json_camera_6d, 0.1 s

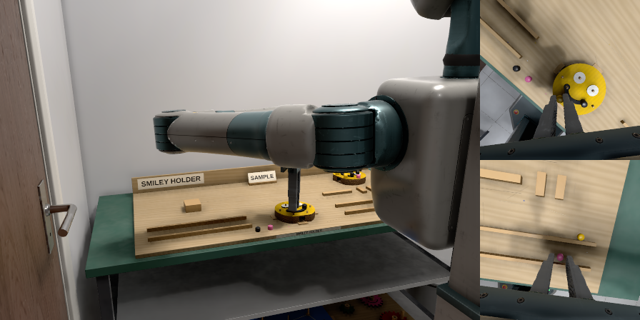R 532 115 1278, 1 96 28, 96 -9 25, 26. L 158 133 1156, 2 96 27, 38 -26 89, 14. Base. Camera 1334, -1 -96 -28
{"right": {"position": [0.532, 0.115, 1.278], "rotation": [-0.266, -0.266, 0.927, 0.964, -0.087, 0.252], "gripper": 0.026}, "left": {"position": [0.158, 0.133, 1.156], "rotation": [-0.926, -0.086, 0.366, 0.376, -0.256, 0.890], "gripper": 0.014}, "base": [0.000, 0.000, 0.000]}

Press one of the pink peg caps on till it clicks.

{"right": {"position": [0.531, 0.115, 1.279], "rotation": [-0.266, -0.265, 0.927, 0.964, -0.086, 0.252], "gripper": 0.026}, "left": {"position": [0.159, 0.134, 1.156], "rotation": [-0.926, -0.086, 0.367, 0.376, -0.256, 0.890], "gripper": 0.000}, "base": [0.000, 0.000, 0.000]}
